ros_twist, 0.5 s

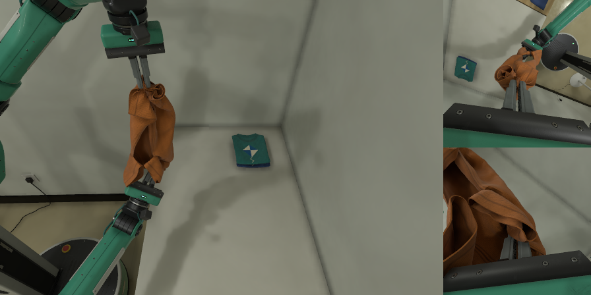R 600 164 367, 38 77 52, 83 -3 -55, 5. L 621 143 694, 0 2 -100, -95 -30 -1, 5. Base. Camera 799 -352 1018, 1 68 -73, 100 3 4

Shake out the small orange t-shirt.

right_twist: {linear: {x: -0.026, y: -0.042, z: 0.031}, angular: {x: -0.09, y: 0.66, z: 0.24}}
right_gripper: {position: 0.006}
left_twist: {linear: {x: 0.078, y: 0.047, z: -0.027}, angular: {x: 0.00, y: 0.00, z: 0.00}}
left_gripper: {position: 0.004}
cmd_vel: {linear: {x: 0.000, y: 0.000}, angular: {z: 0.000}}
